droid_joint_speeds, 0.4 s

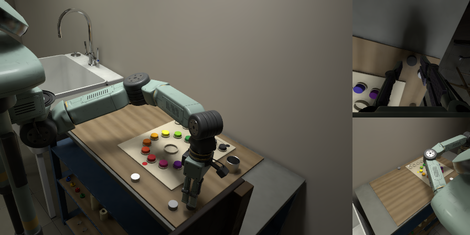R joints 20 109 85 84 72 97 -31, 466 -503 64, -1 0 -100, -97 -26 1, 42. Torso joints 579. Base. Camera -28 -850 678, 64 58 -51, 71 -70 9

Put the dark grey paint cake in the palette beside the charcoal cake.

[-0.02, -0.07, 0.06, 0.09, 0.05, -0.08, -0.04, 0.65, 0.000, 0.000, 0.000, 0.000]
